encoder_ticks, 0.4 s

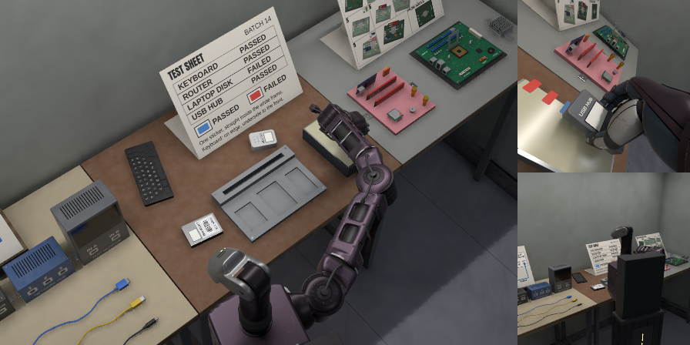R joints 103 56 -116 62 -117 71 -90, 572 -517 897, 8 -3 -100, 25 -97 5, 41, tips 12 13 105, 18 66 105, 4 66 106, -11 66 102, -23 62 91. Torso joints 567. Base. Camera -441 177 2430, 53 -21 -82, -40 -92 -2
3219,2689,725,2753,719,2860,1023,41,12,13,105,18,66,105,4,66,106,-11,66,102,-23,62,91,567,0,0,2048

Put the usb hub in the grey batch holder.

3218,2693,727,2753,722,2855,1022,26,13,32,102,18,56,104,3,60,104,-10,64,101,-23,62,91,567,-21,99,2047
